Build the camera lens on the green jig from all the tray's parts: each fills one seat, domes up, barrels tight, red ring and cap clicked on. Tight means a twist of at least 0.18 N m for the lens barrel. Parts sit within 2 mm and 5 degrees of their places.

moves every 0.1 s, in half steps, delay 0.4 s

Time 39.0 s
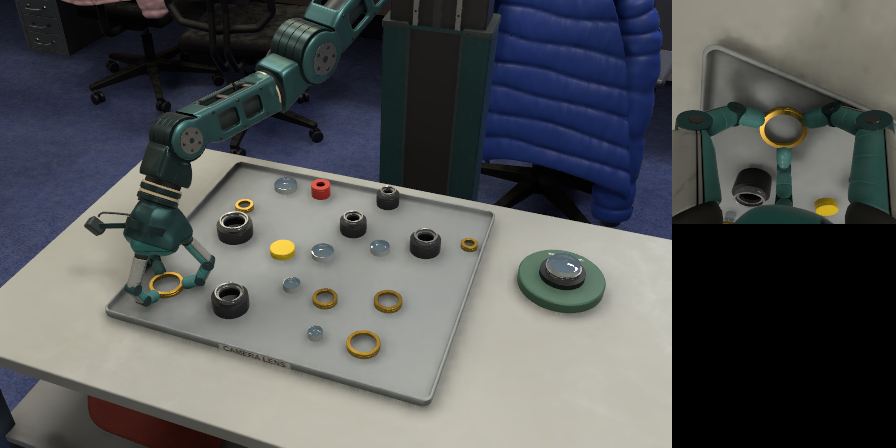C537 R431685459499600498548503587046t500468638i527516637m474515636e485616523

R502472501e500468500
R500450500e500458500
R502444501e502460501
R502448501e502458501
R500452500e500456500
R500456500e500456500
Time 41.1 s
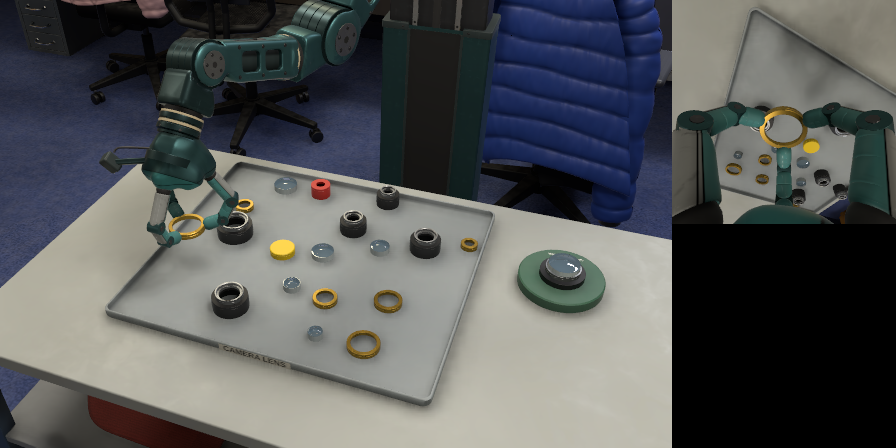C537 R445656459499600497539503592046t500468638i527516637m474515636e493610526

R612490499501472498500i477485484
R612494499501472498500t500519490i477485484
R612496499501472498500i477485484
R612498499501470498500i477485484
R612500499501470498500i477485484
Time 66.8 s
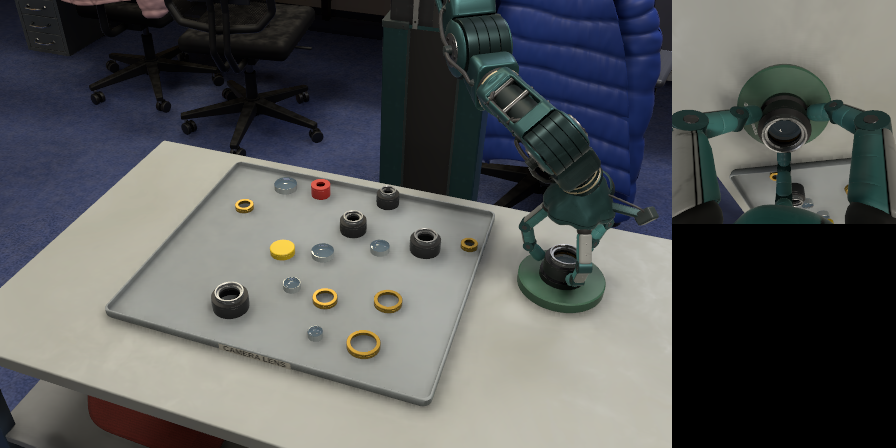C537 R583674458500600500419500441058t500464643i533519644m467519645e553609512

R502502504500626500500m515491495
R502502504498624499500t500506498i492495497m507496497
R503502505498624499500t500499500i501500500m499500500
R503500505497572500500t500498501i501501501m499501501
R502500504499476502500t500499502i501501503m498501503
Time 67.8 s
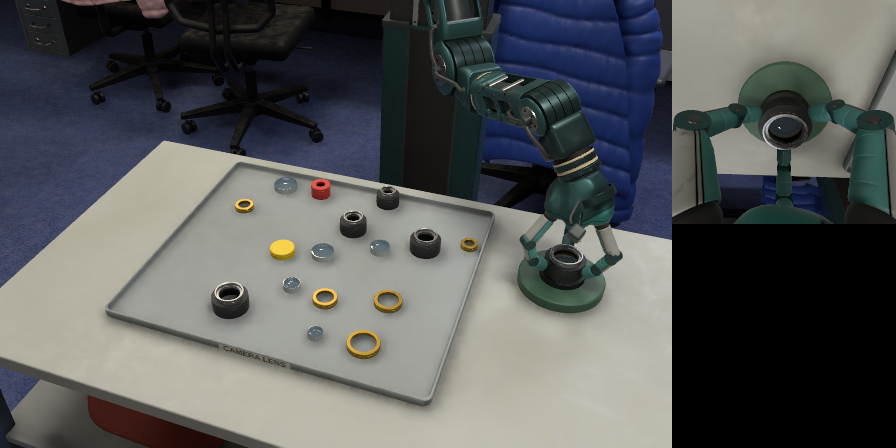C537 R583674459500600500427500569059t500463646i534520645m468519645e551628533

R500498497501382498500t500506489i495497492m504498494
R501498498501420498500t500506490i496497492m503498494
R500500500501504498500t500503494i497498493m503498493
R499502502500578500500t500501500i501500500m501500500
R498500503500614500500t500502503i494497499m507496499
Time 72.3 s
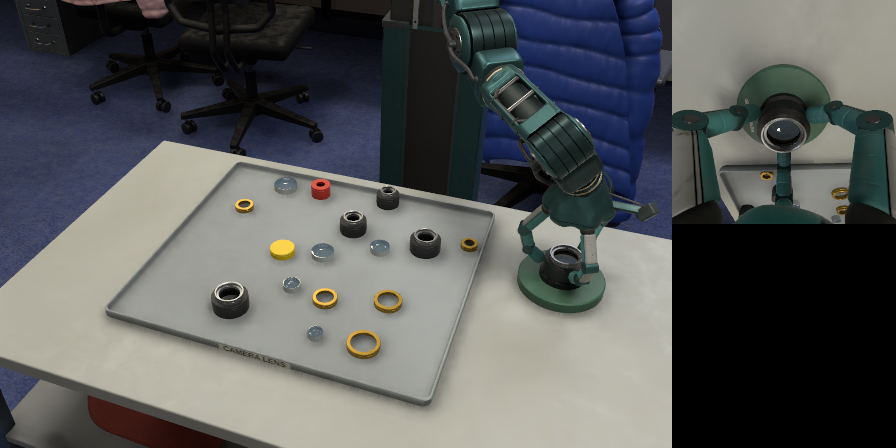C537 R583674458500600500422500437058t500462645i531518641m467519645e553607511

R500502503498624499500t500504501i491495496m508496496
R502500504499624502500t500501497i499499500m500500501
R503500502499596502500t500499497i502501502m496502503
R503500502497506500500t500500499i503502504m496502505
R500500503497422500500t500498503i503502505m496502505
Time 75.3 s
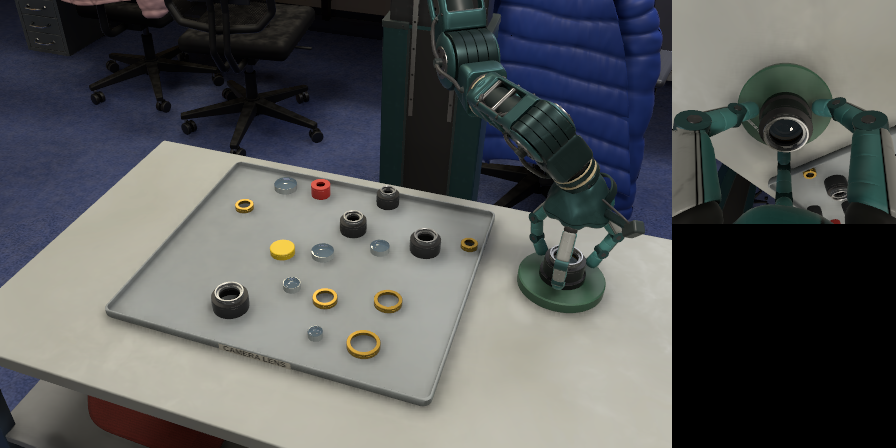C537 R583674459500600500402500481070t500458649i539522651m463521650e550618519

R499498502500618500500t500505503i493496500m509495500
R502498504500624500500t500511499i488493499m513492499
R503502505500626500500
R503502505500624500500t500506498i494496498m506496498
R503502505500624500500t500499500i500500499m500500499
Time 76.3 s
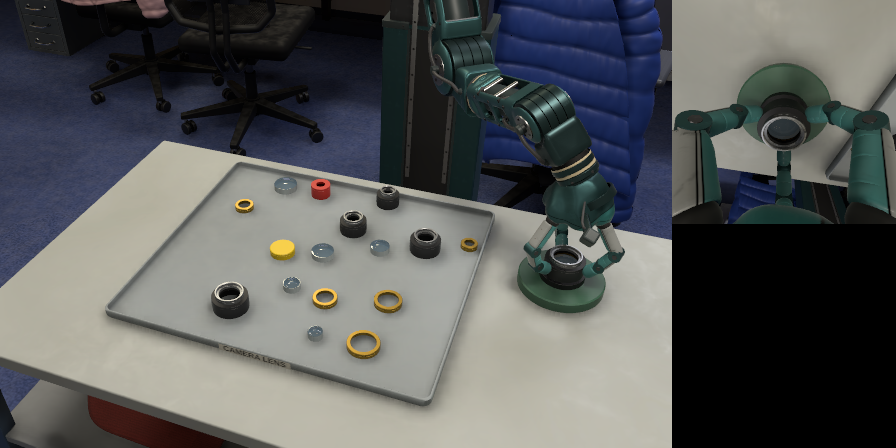C537 R583674458500600501427500568055t500464645i531518643m469518644e551628532

R499500494500374500500t500495504i503502506
R500500497500378500500t500501494i501501500m504498493
R498498499501382498500t500507489i501501500m504498493
R500498500501412498500t500507490m503498494
R501498498501494498500t500504494m503498493
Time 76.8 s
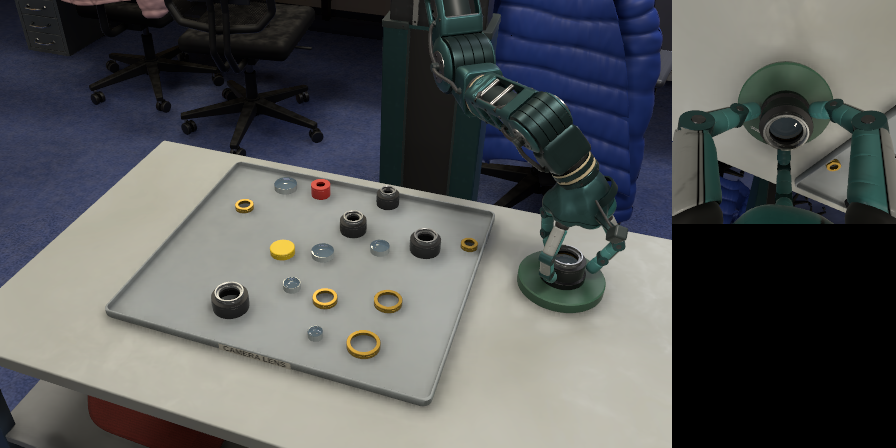C537 R583674459499600500401499512065t500460650i536521650m464521650e550623525

R500500500500572500500t500501499i499499500m501500500
R499500502500614500500t500501504i492495498m506496499
R500498503500624500500t500506503i485492496m510494499
R500500503500624500500t500510500i483490495m514492496
R503502502500624500500t500508498i490494497m509495497
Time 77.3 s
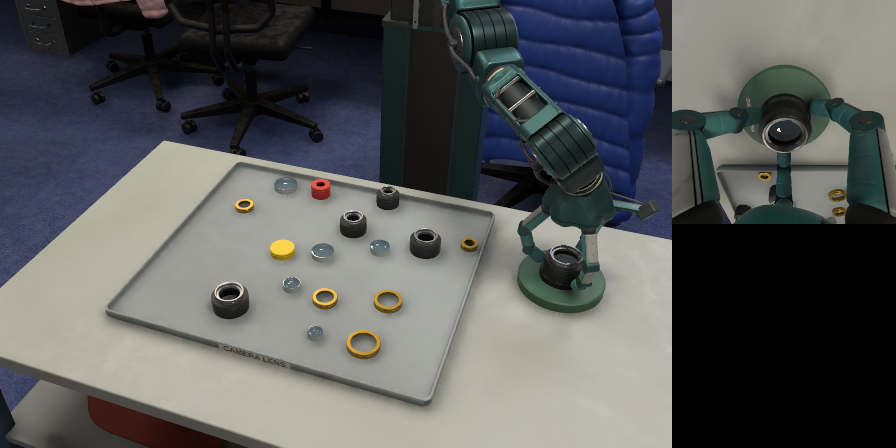C537 R583674458500600500419500441062t500465641i538522652m467519644e553609512

R503502502500624500500t500502498i498499499m502499499
R503500502500616500500t500498500i502501501m498501501
R503500502499574502500t500498501i503502502m498501502
R503500502499530502500t500498503i503502502m497502503
Rt500497504i502501501m497502504
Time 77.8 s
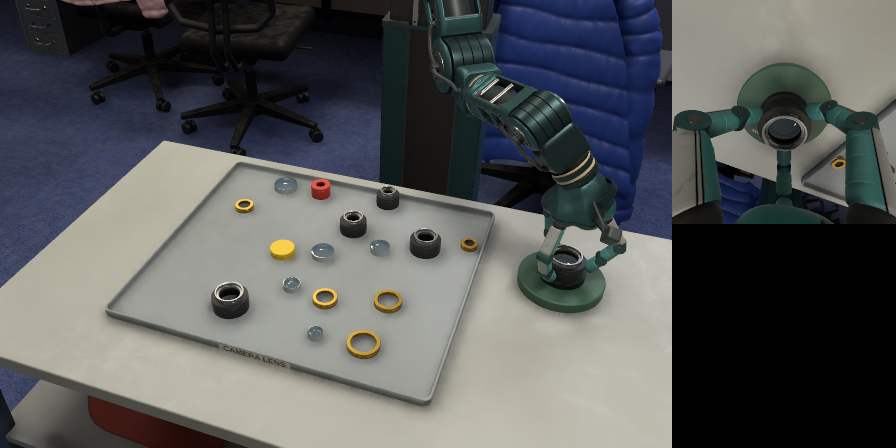C537 R583674458500600500409500542054t500465645i532518650m470518644e550626529

Ri502501500
Rt500499502
Rt500498502m498501504
R499502502t500497502m498501503
R497502500t500497502
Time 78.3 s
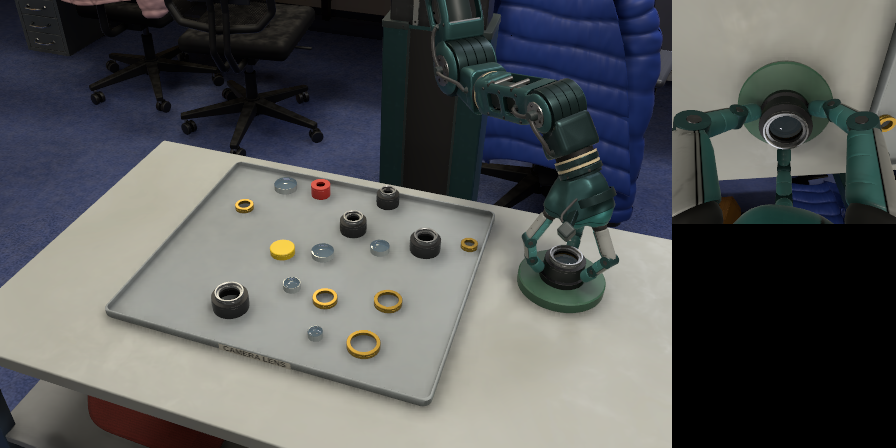C537 R584674459500600500446500584063t500461647i536521652m466520647e552629535

Rm499501501
hold
hold
R499500502500450500500
R499500502500400500500
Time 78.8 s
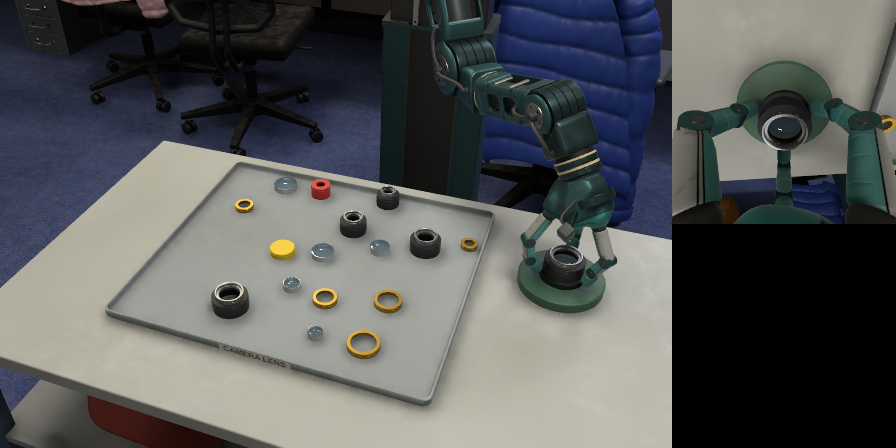C537 R583674459500600500445500584069t500457651i537521652m463521651e552629535

R498498496500378500500
R498498496501376498500
R500498497501374498500
R500500497501376498500t500503496i499499496m503499496
R501498498501378498500t500505494i494496489m507496489
R501498498501390498500t500505493i495497491m504498493
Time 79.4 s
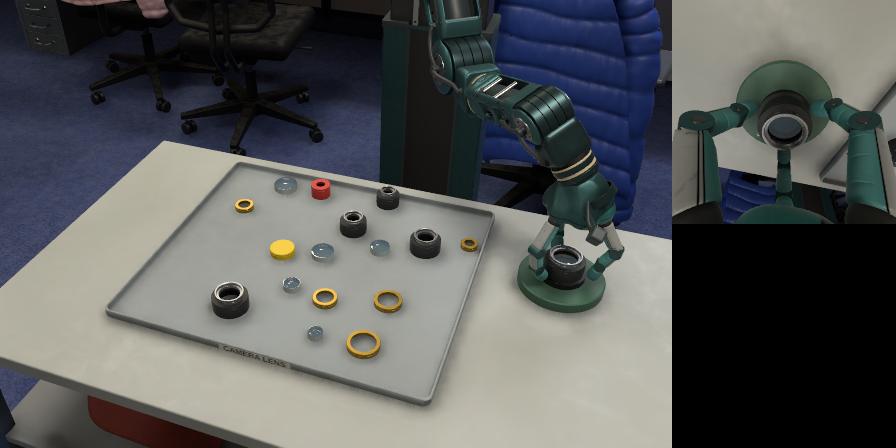C537 R583674459499600500410499543070t500457651i537522652m462522652e550626529

R502498501501460498500t500504494i497498494m503498494
R502498501501546498500t500504494i502501502m499500500
R498500503500602500500
R499500504500620500500t500502499i499499500m501499500
R500500503500624500500t500502504i492495496m507496498
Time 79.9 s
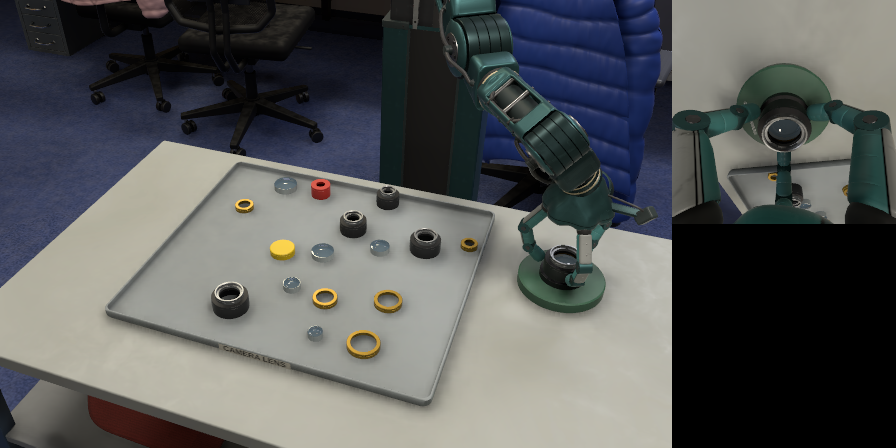C537 R583674458500600500420499440059t500461646i532519644m468519644e553609512

R502500501500626500500t500506502i488493494m511493496
R502502501500624500500t500503500i495497499m504498499
R500502503499624502500t500500497i502501502m497502501
R500500503497562500500t500499498i503502503m496502502
R500500503497466500500t500498501i503502504m495503504
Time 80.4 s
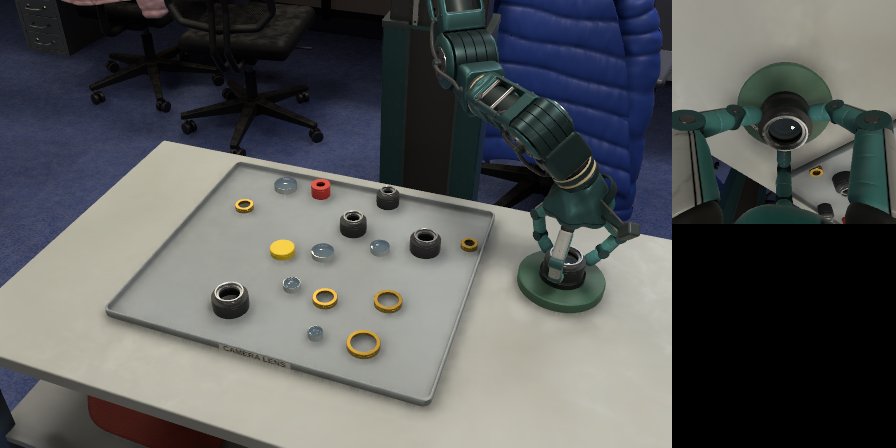C537 R583674459500600500401500512057t500464642i533519644m469518643e550622524

R497502500499400502500t500499502i503502504m496502504
R498502496500378500500t500498504i503502505m496502505
R498500496500374500500t500498505i502501504m497502505
R500498497501374498500t500497505i499500501m499500503
R501498498501378498500t500504496i493496490m507496490
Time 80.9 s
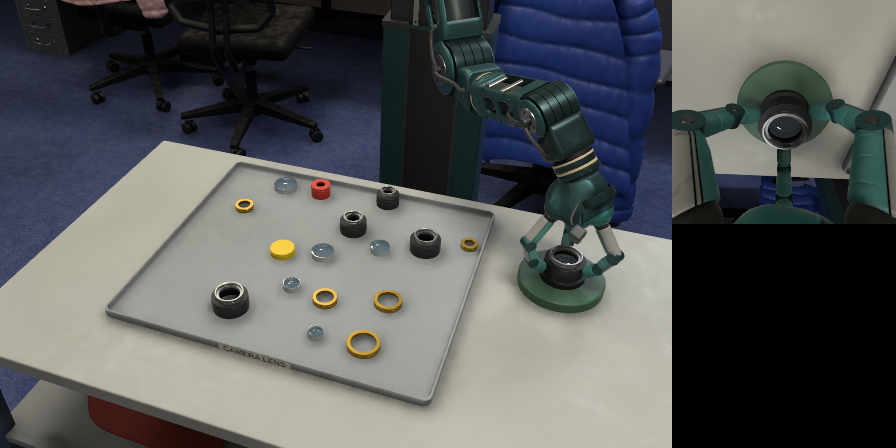C537 R583674459500600500426500567061t500462643i535520647m467519645e550628533

R501498498501382498500t500507491i489494485m510494486
R500498500501426498500t500509491i496498496m504498496
R500498500500512500500t500505500i497498503m503498504
R500498500500584503500t500505502i492495503m509495503
R498498503500616500500t500508501i487492498m515491497
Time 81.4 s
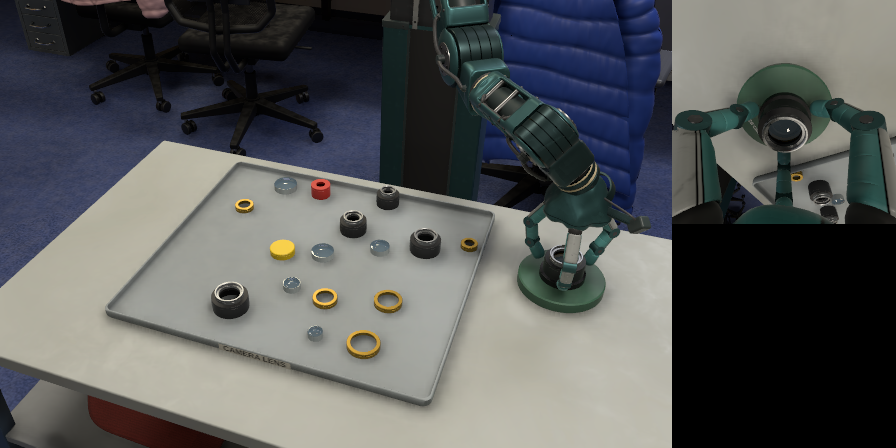C537 R583675458500600500407500464064t500460648i535520649m465520649e551615517

R499500502500624500500i486492496
R500502503500626500500
R500500503498628499500
R502500504498628499500i487493495m512494495
R503500502498614499500t500510496
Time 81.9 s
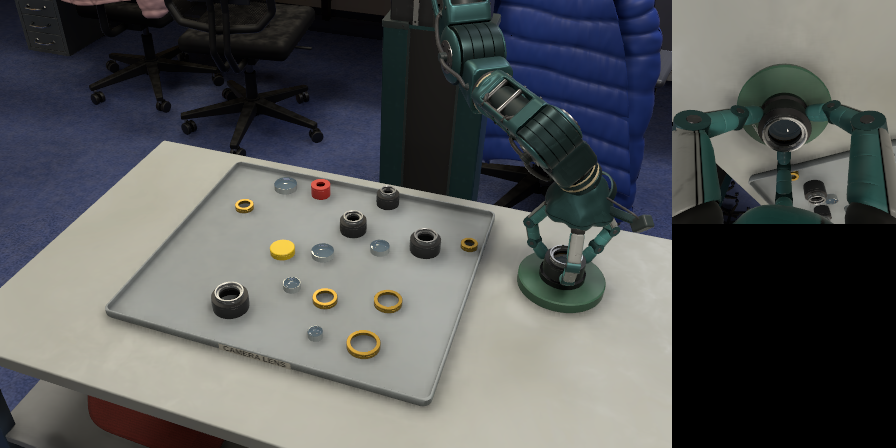C537 R583674458499600500402499480054t500465645i531518646m469518646e550617519

R504500501498568499500
R501500498497526500500m509495497
R500500500
hold
Rt500507498i491494497m507496498
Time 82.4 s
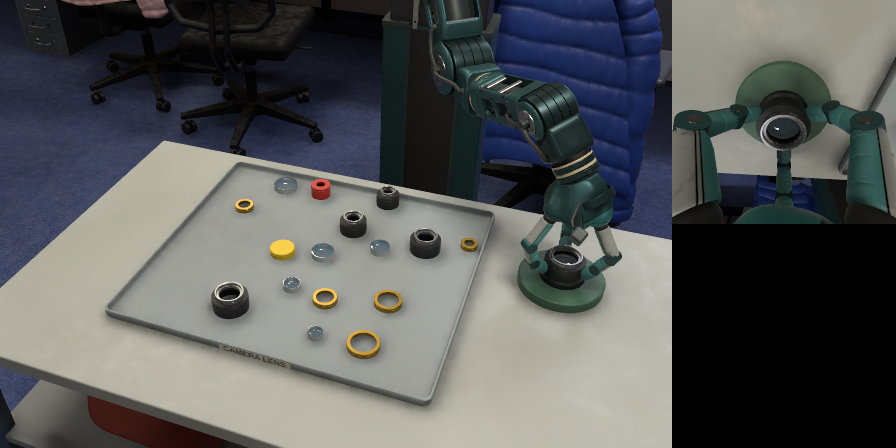C537 R583674459500600501436500577053t500463646i531518646m472516645e551628534

Rt500502500i498499500m502499500
Rt500499501i500500501m500500501
Rt500500502i501501503m499501503
Rt500499503i501501504m499501504
Rt500498503i501501504m498501504
Rt500496506i502501503m498501504
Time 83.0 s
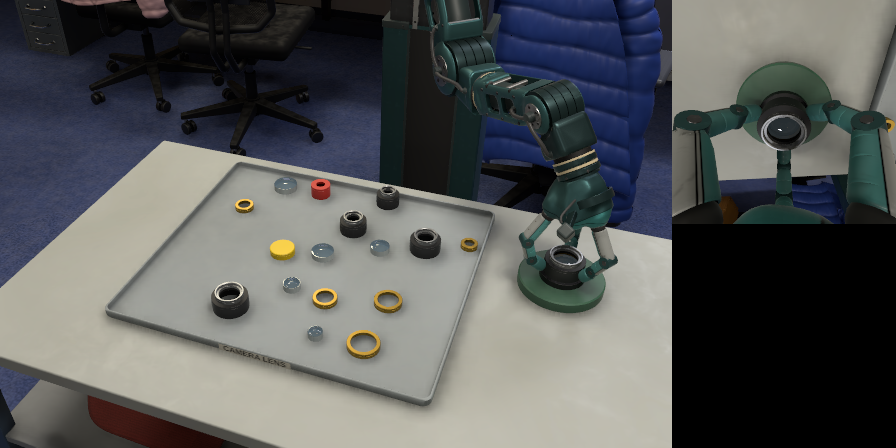C537 R583674459500600500444500583056t500463646i532519647m470517646e551629535

Rt500496505m498501503
R500490500t500501495i499500494m499501494
R499466502t500507488i494496487m504497486
R489442507500502500500t500509484i493496485m505497485
R463434522500504500500t500507497i499499502m499500503
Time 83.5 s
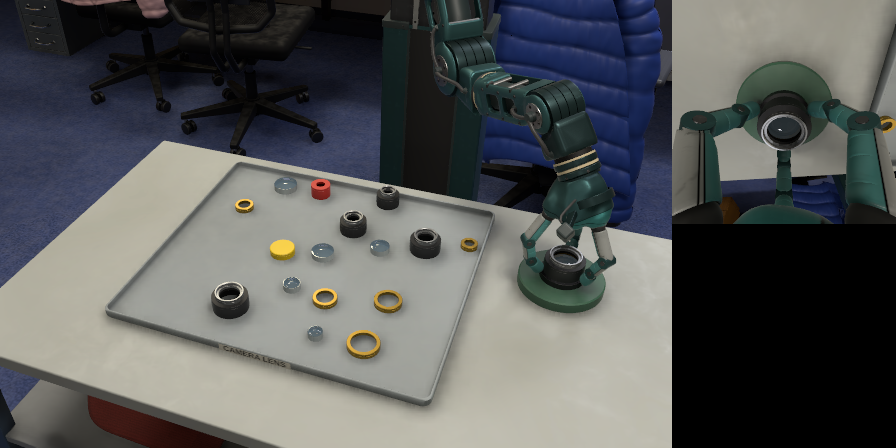C537 R583674459500600500445500584063t500458652i535520652m467519651e552629535

R438440538502506501500t500505500i494496499m505497500
R417456552502508501500t500496504i501500499m499501499
R407470557503510500500t500498498i499499494m501499494
R402482561503512500500t500500495i503502500m497502500
R402488561502514501500t500506495i496498499m504498499
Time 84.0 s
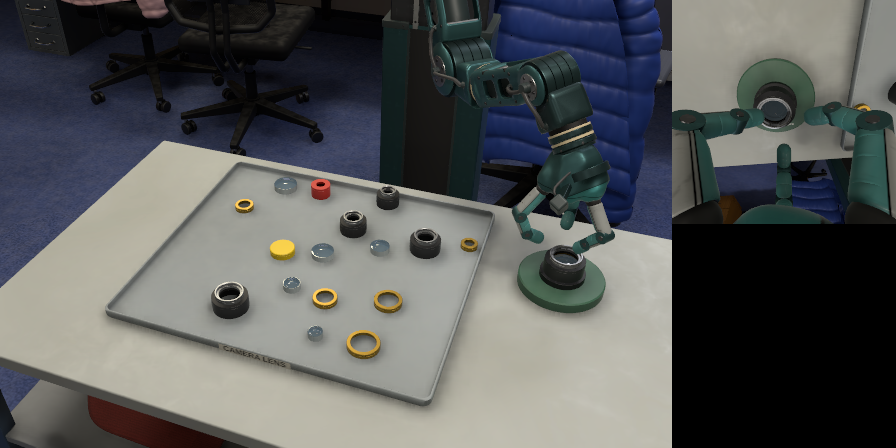C537 R578663462500600499447501585052t500467641i530518643m470517643e551629535

R402492561502516501500t500501497i500500498m500500498
R401496562502518501500t500500501i498499498m503499498
R401500562502520501500t500503499i494497496m506497496
R401502562502522501500t500500499i501501499m499501499
R402504561502524501500t500499498i502501499
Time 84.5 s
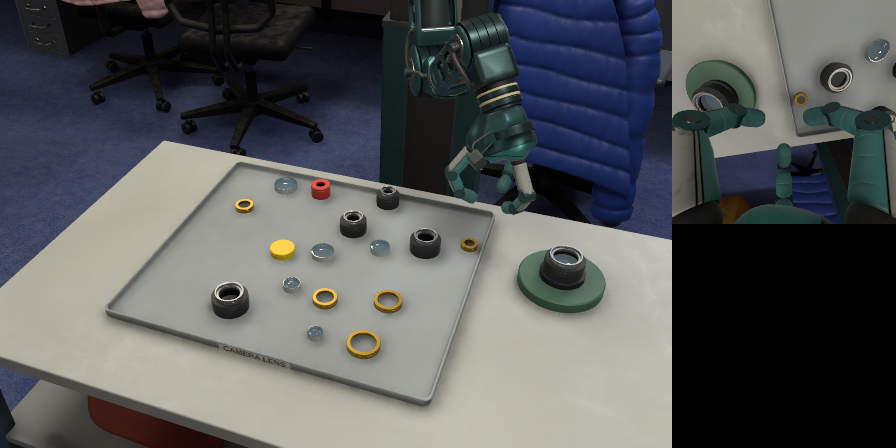C537 R554656476501600499456501590046t500469638i527516640m473516639e541636545

R402506561502526501500
R404508562502528501500
R402510561502530501500
R403514559502532501500
R403516559502534501500
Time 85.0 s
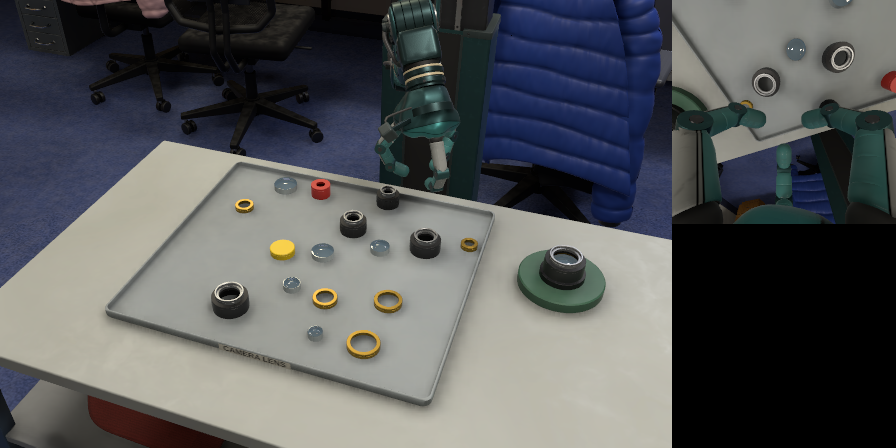C537 R529656492501600499474501597045t500469637i527515637m473515636e534640559

R402518561502534501500
R403520559502534501500
R405524560503534502500
R406530559502534504500
R409538555500532503500
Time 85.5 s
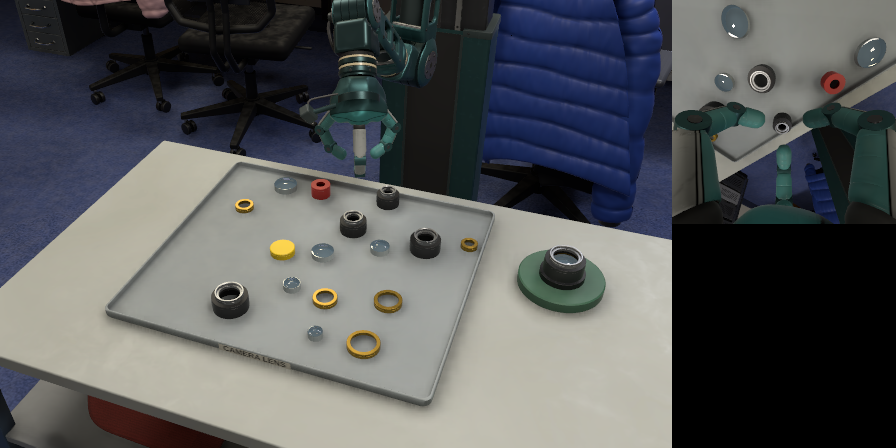C537 R504659508501600499502501600047t500468636i528516637m472516637e532641569

R419544548502528501500
R443544534502518501500
R468540518500510503500
R487530507
R496518502
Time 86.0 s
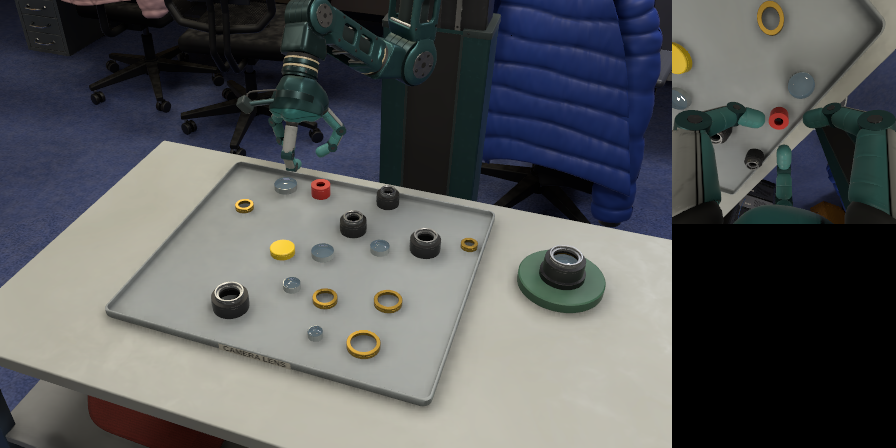C537 R480667522501600500531500595047t500468636i528516637m472516637e531642573

R500510500
hold
hold
hold
hold
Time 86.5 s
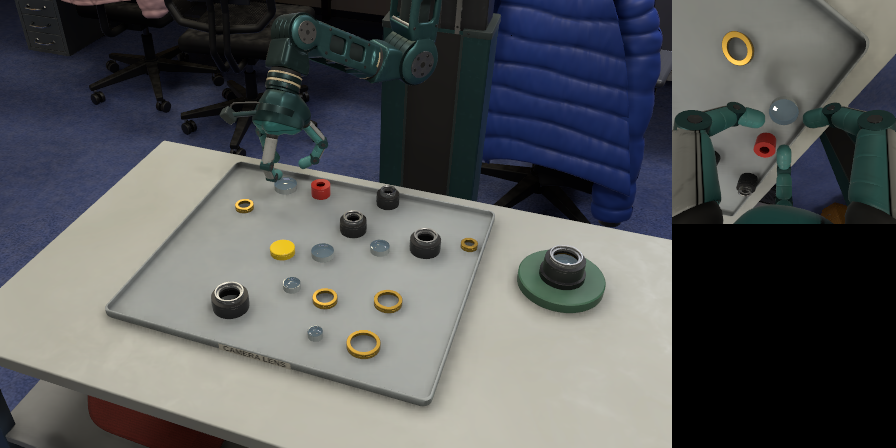C537 R474674526500600500537500593047t500468636i528516637m472516637e532642574

hold
R503500500
hold
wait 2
R500520500
R501540498t500502500i498499500m502499500
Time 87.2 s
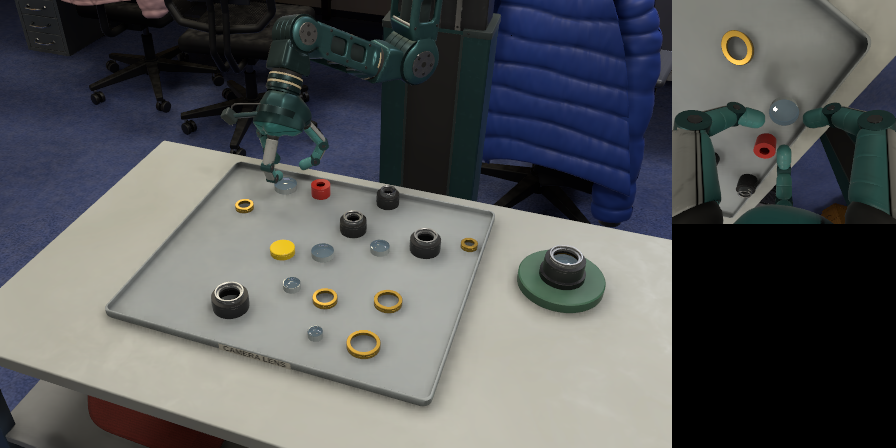C537 R474675526500600500537500593047t500468636i528516637m472516637e532642575

R503548500t500504500i496497500m504497500
R502540501t500504500
R500524500t500504500i496497500m504497500
Rt500502500i499500500m504497500
Rt500499500m504497500
Rt500499500m504497500
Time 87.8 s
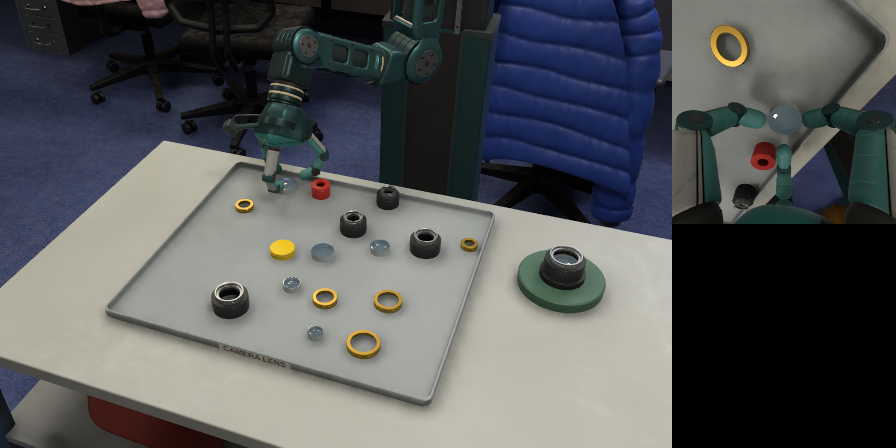C537 R474681526500600500537500593044t500470636i526515636m474515637e534642576

Rt500501500i497498499m502499499
R500502500t500503499i496497498m502499498
R501498498
R506476495501496498500
R516450490500492500500
R536430477500484500500
R557426466500474500500i497498499
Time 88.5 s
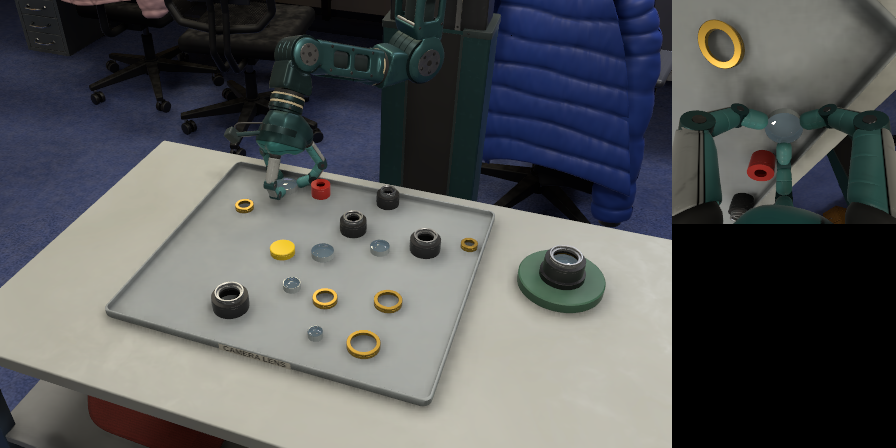C537 R474684526500600500537500593037t500472636i524514636m479512637e535642576

R570434456500468500500i497497499
R575448452501464498500i497497499
R577460451500462497500
R578466449500462497500i497497498
R579470450500462497500
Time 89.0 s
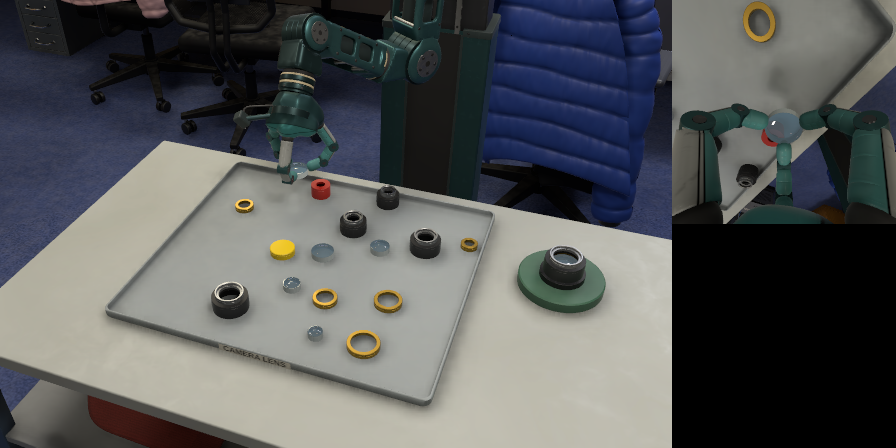C537 R479673522500600500529500596037t500472636i524514636m479512636e533642575

R579474450498462499500
R581478449498464499500
R583480448500464500500
R585482447501462498500
R586484445500462497500
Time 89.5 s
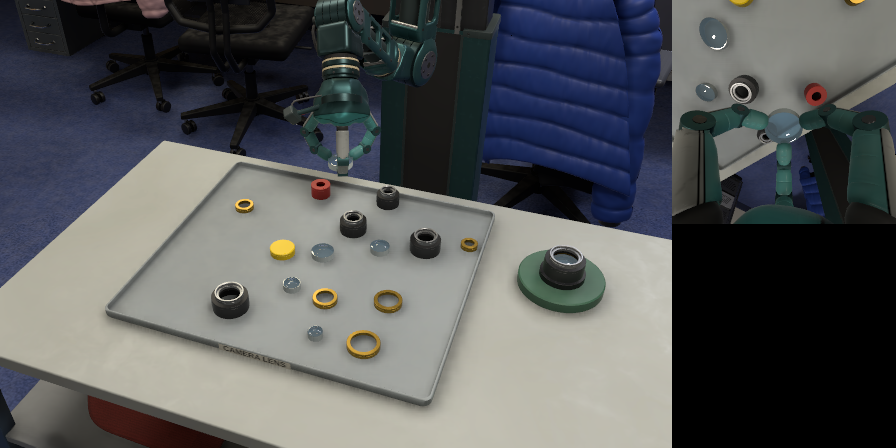C537 R501661509500600500494500600037t500472636i524514636m479512636e531641570

R587488444500464497500i497497498m502498499
R590490443498464499500i497497498
R593492443498464499500i497497498
R594492441500466497500t500503499i497497499
R594496441500470497500i497497499
